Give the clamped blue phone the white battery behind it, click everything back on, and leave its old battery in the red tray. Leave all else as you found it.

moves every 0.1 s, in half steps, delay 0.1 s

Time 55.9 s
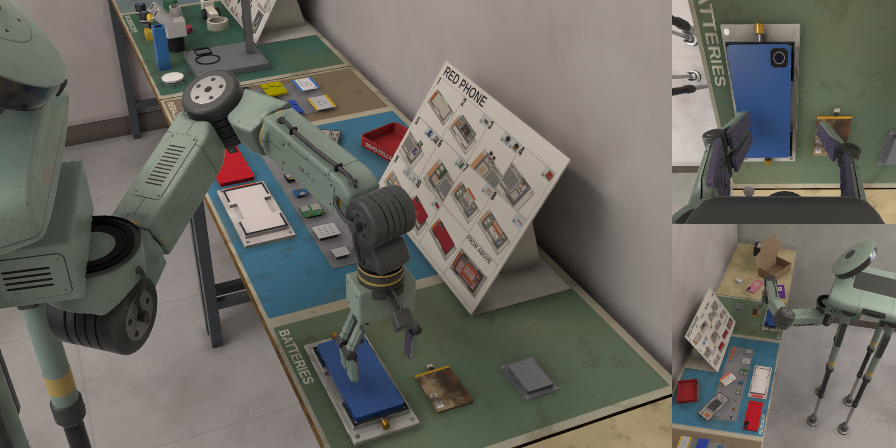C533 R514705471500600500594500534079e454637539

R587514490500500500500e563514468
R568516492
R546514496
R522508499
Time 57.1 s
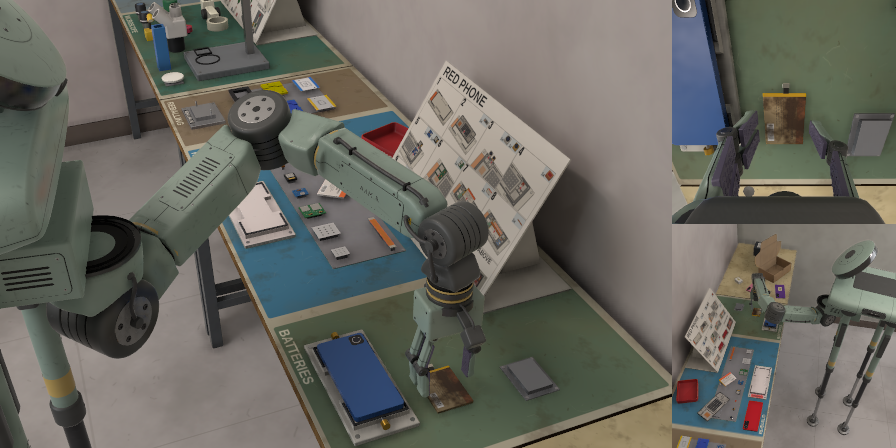C533 R535711469500600500594500534065e470643532

R500520500
R500510500
hold
hold
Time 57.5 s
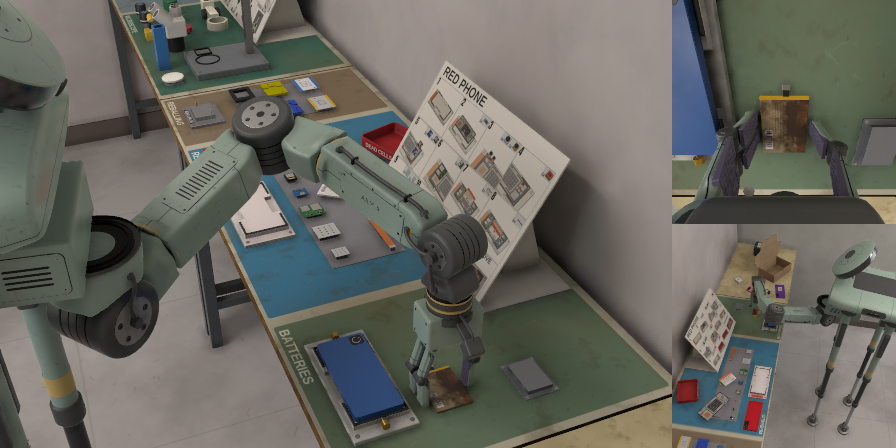C533 R535716469500600500594500534065e471645532

R499500498500500500483
hold
R500500500
hold
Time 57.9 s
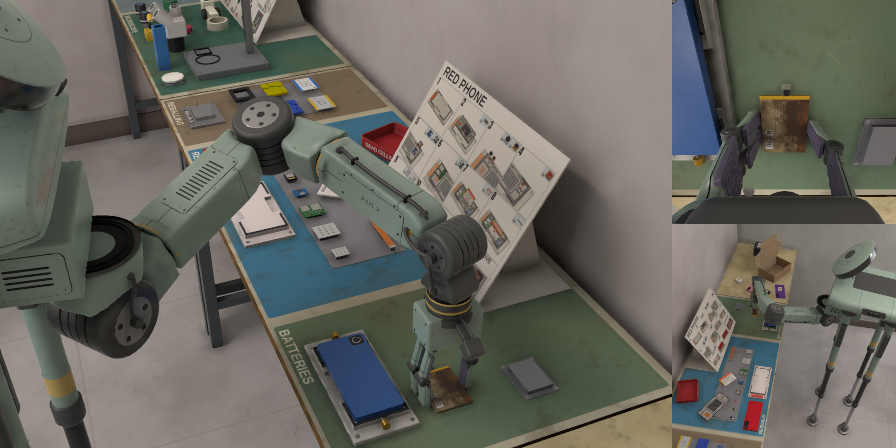C533 R535716469500600500594500535058e471645532

hold
hold
hold
hold
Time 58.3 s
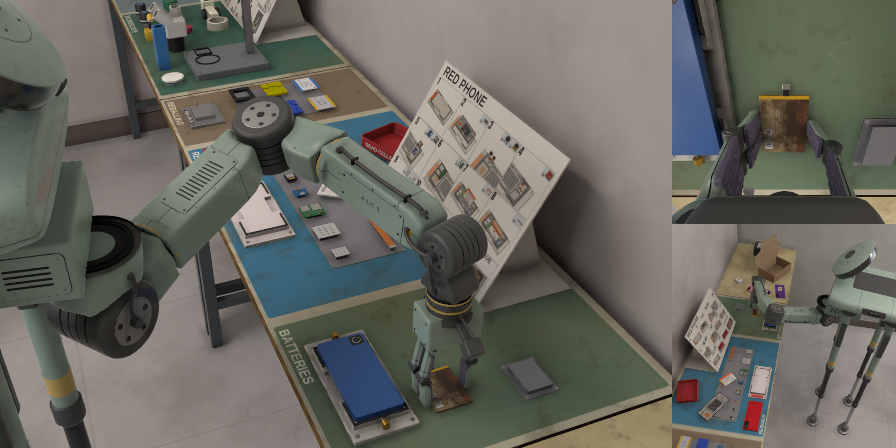C533 R535716469500600500594500534057e471645532

hold
hold
R500484500
R500464500e492478496
R494446505e485466496
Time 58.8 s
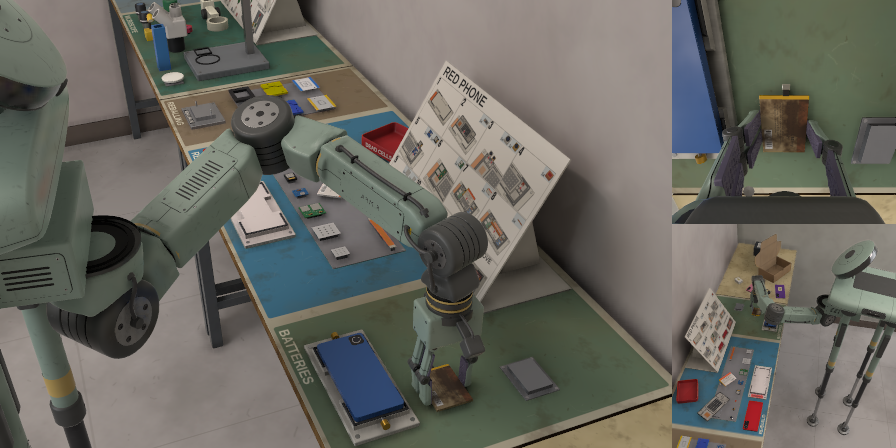C533 R535714469500600500594500534057e471645532

R486438511e478474504
R472434523e468496521
R463438530e463506527
R466452528
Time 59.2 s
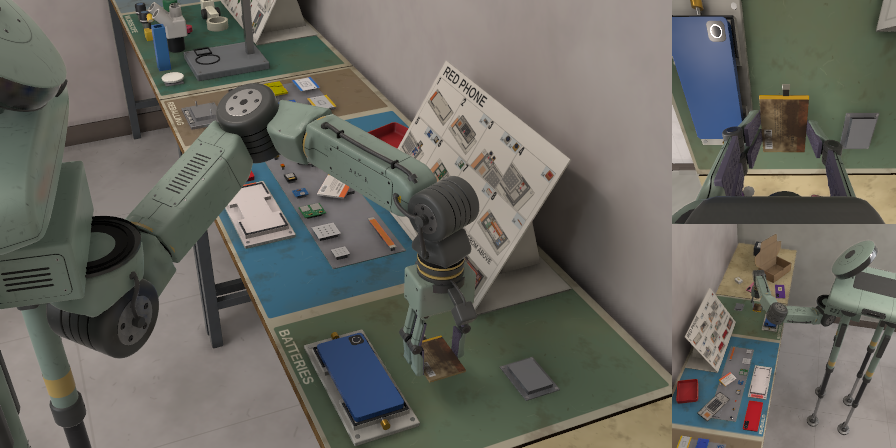C533 R531701472500600500594500535057e466640533

R474466522
R488484511
R495494504
hold
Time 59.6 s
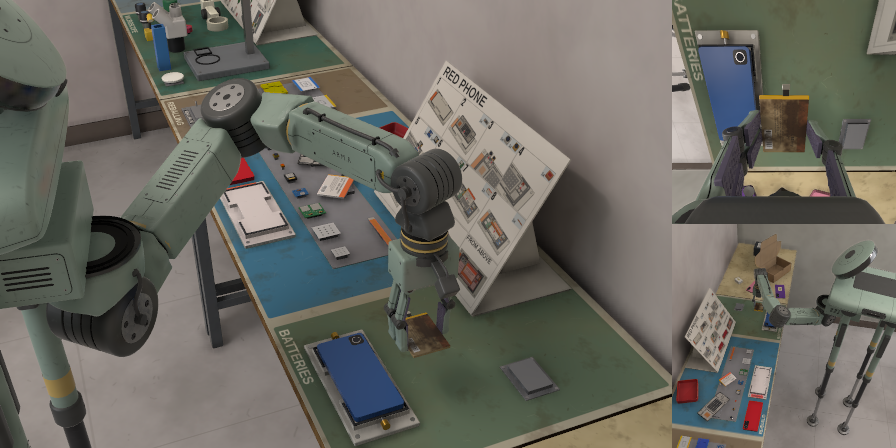C533 R526695476500600500594500534057e460640537

hold
hold
B500502500
B500507500
B500512500
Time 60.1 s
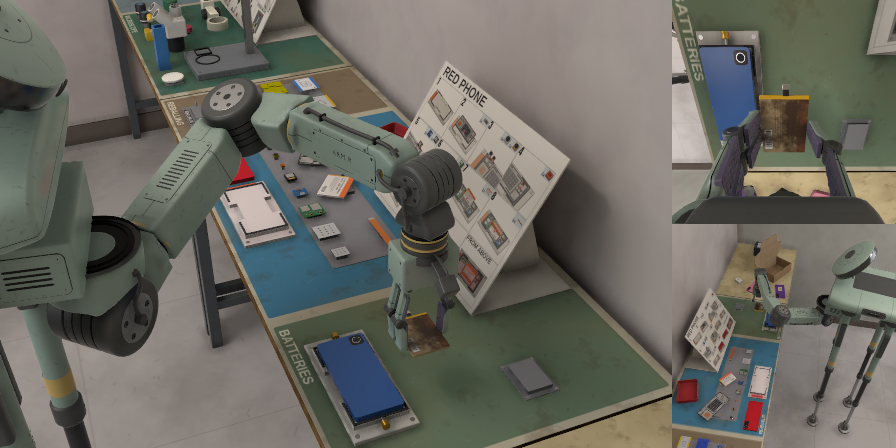C533 R526695476500600500594500534057e460639537

B501517500
B501522500
B501526500
B501530500
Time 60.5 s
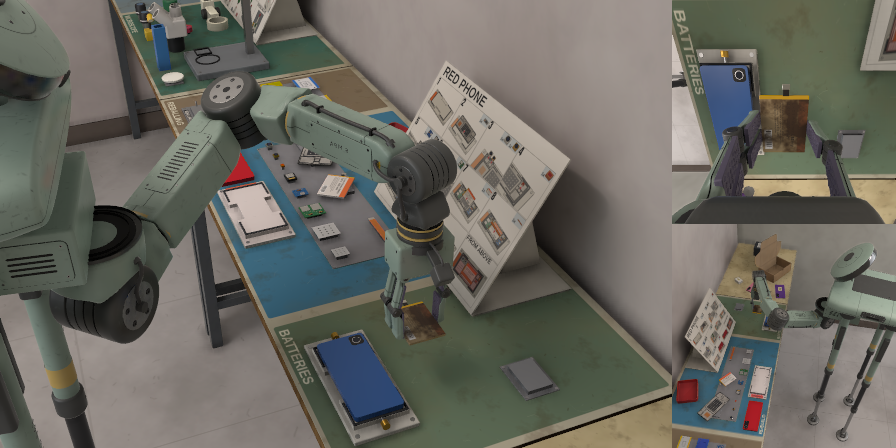C533 R525695484500600500594500534057e459639543

B501534500
B501537500
B502540500
B502542500
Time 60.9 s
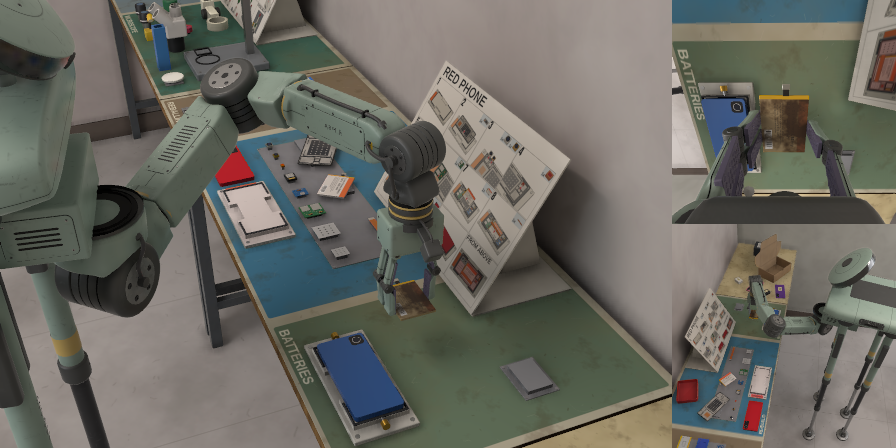C533 R523695498500600500594500535057e457639557

B502544500
B501544501
B501546501
B501545500
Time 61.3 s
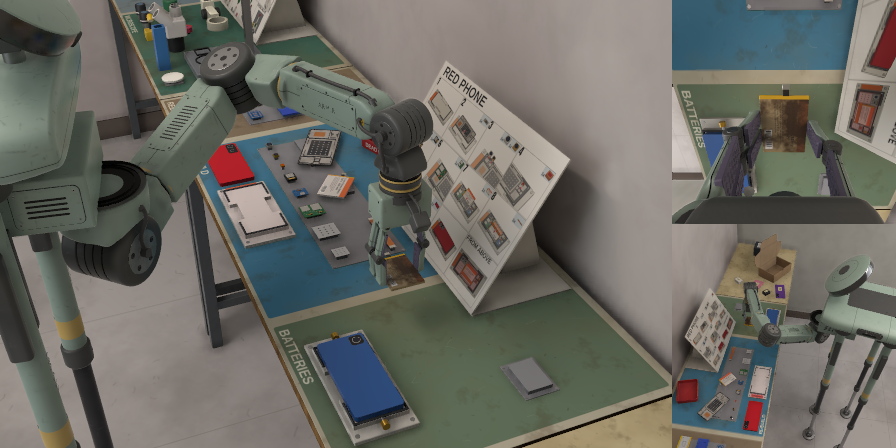C533 R520695516500600500594500535057e454640575

B502545500
B502544500
B502542500
B501539500
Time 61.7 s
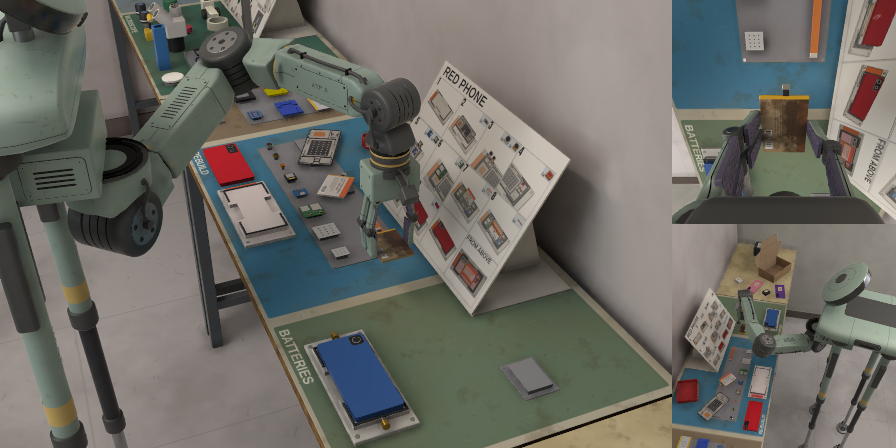C533 R518695535500600500594500535057e451640593

B501537500
B501533500
B501530500
B501525500
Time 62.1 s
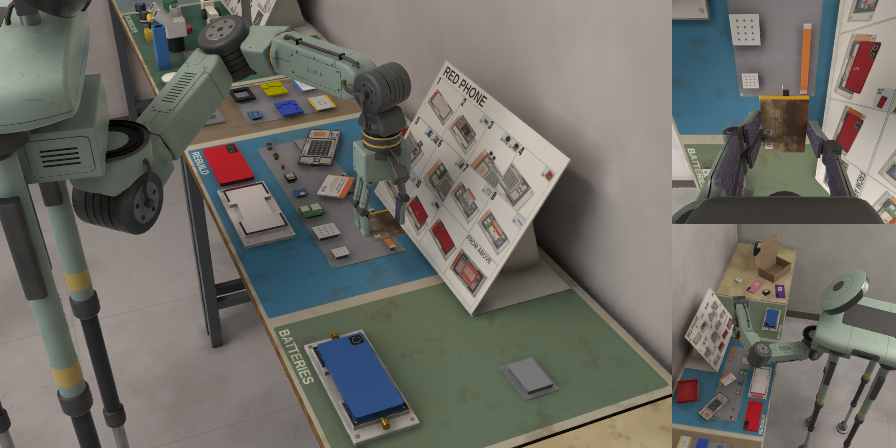C533 R515695549500600500594500535057e449640608

B501520500
B501516500
B501511500
B500506500
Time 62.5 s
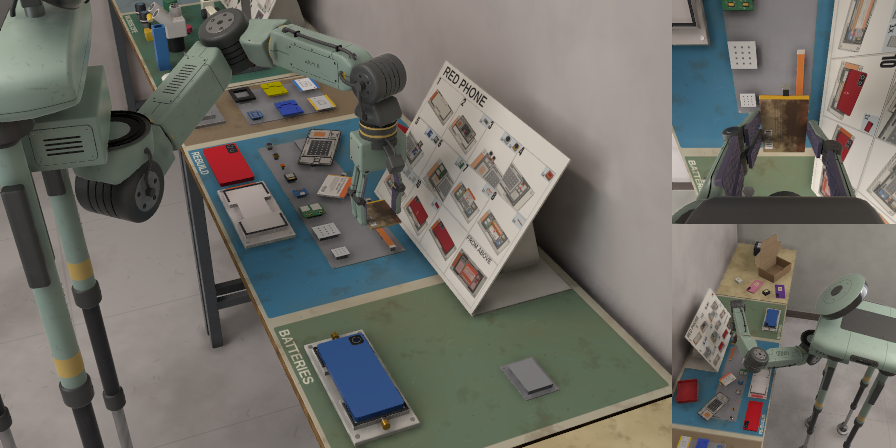C533 R514695557500600500594500535057e448640617

hold
hold
hold
hold
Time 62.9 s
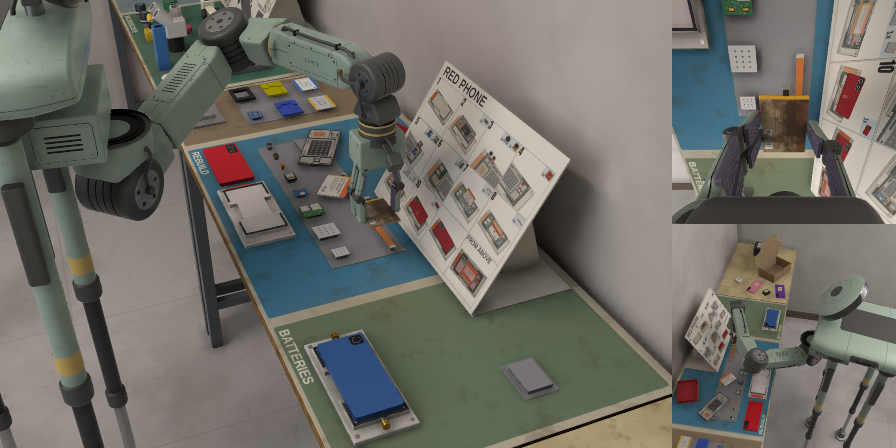C533 R514695558500600500594500535057e448640619

R494500519500498500500
R486500542500496500500
R478500571500494500500
R473500592500494500500
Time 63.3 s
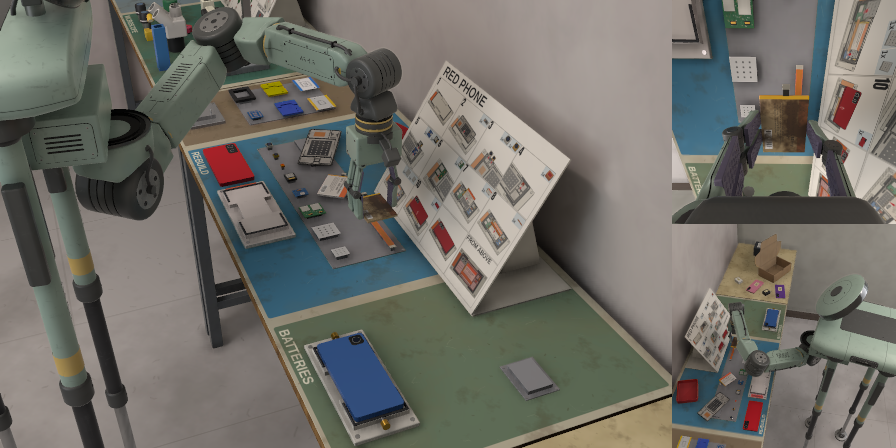C533 R512695563500600500593500536057e444640621

R468500608500492500500e419510535
R466502612500490500500e414508531
R466500609501490502500
R466500609501490502500
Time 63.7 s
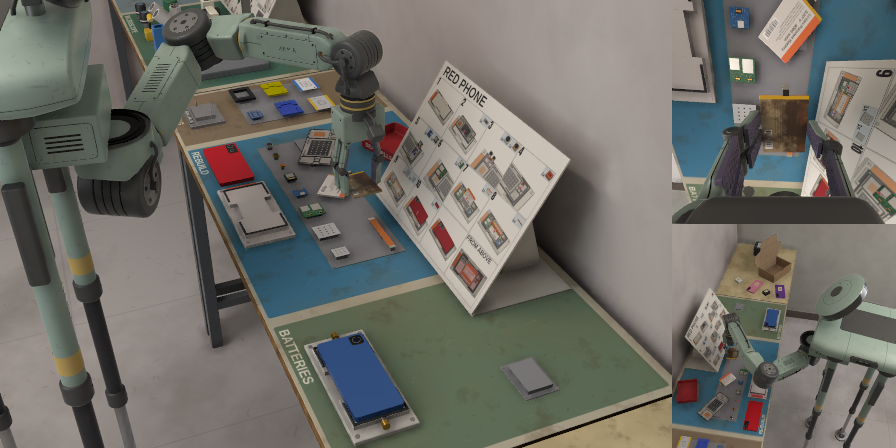C533 R506695585500600500591500542057e429643628

R468502608501490502500
R467502611500490500500e437512512
R473502609500492500500e446508507
R480502611503492500500e459510505
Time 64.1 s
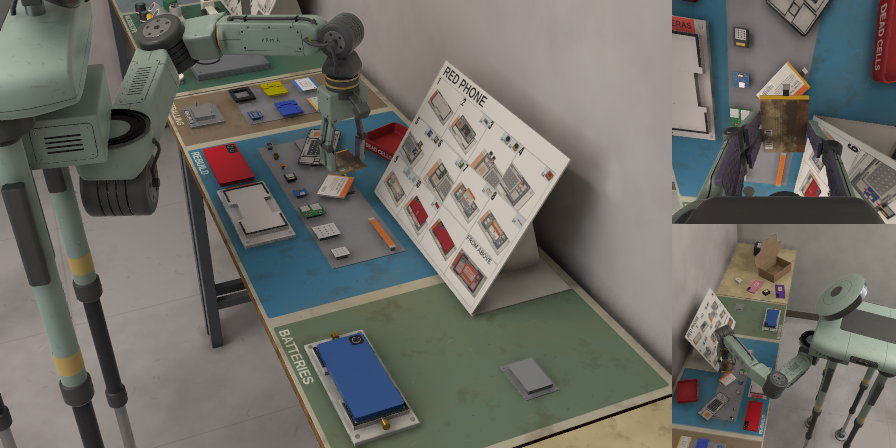C533 R499695608500600499588500548057e414646632

R497506611503490500500e484512505
R517510607503488500500e505514504
R542514598500490500500e536512501
R562518588502490499500e560512498
